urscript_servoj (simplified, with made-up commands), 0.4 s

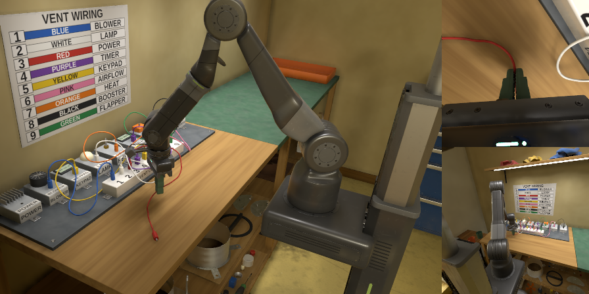R joints -23 49 95 0 37 -27, 512 125 40, 0 -1 -100, 77 -63 0, 2. Torso joints 503. Base. Camera -54 988 695, 35 -83 -43, -90 -42 7
servoj([-0.4096, 0.8539, 1.6544, -0.0056, 0.6376, -0.4698])
rq_move(249)
set_torso([0.503])
set_base([0.000, 0.000, 0.0000])

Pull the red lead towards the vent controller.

rq_move(201)
set_base([0.000, 0.000, 0.0004])
